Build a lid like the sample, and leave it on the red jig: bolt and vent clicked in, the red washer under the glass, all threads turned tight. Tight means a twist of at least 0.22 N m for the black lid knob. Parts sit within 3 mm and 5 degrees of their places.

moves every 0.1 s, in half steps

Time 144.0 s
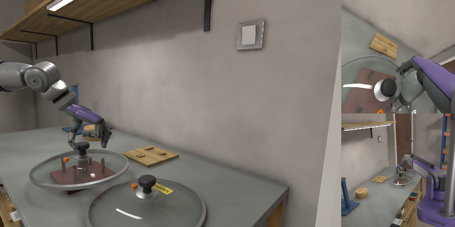C509 R439552408500600500591500541067t508504619i524586623m506586623r492532578l482532570e390502395

R494498550t503495500
R520498545t504498500
R541498529t505500500
R558500506t503501500
R554500480t497502500
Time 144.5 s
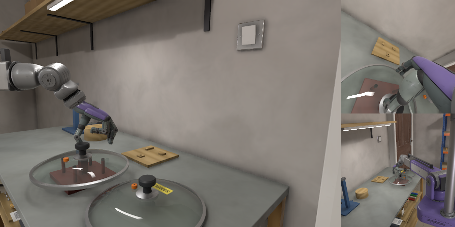C509 R444552417500600500591500540076t522495618i524586623m506586623r492532578l482532570e395502402

R533500452t491502500
R505502438t486501500
R477502438t481498500
R454504458t476486500
R442510485t480478500
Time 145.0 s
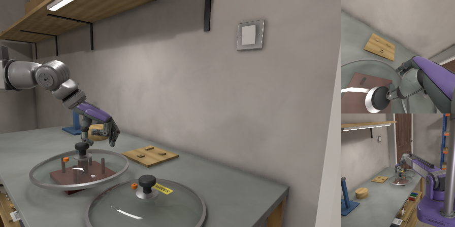C509 R445551408500600500592500539045t516526616i524586623m506586623r492532578l482532570e396501394

R445508516t487474500
R465504541t497488499
R495498548t504503502
R522498544t509508504
R541498529t511512504
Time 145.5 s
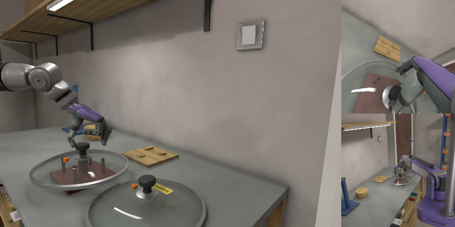C509 R439552415500600500591500541074t511497620i524586623m506586623r492532578l482532570e390502401

R559502508t506515502
R556504480t499515500
R536502451t493511500
R502500441t491504500
R473500445t489498500
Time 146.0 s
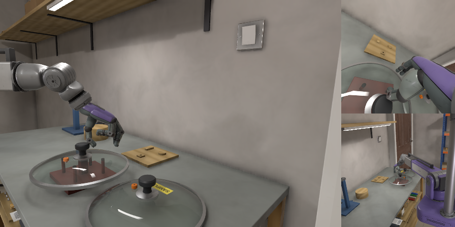C509 R448552411500600500592500540049t521521621i524586623m506586623r492532578l482532570e399502397

R451502461t491491500
R442502474t494484501
R442502494t499483501
R449500512t502487501
R466500517t504496501
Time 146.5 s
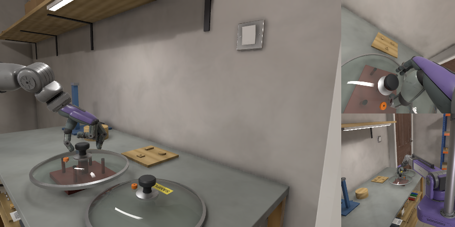C509 R436553407500600500591500541063t511508621i524586623m506586623r492532578l482532570e387503393

Rt504501501
R497498503
hold
hold
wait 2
Rt500503500i500497500m500497500
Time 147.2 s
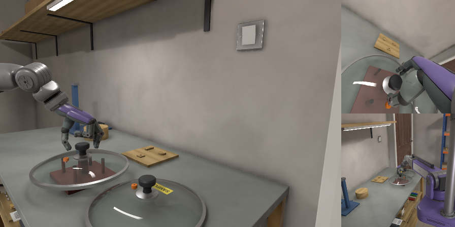C509 R434553408500600500591500541062t515509622i524586623m506586623r492532578l482532570e385503394

Rt500505500i500495500m500495500
hold
Rt500503500i500496500m500495500
Rt500502500i500495500m500495500
Rm500495500
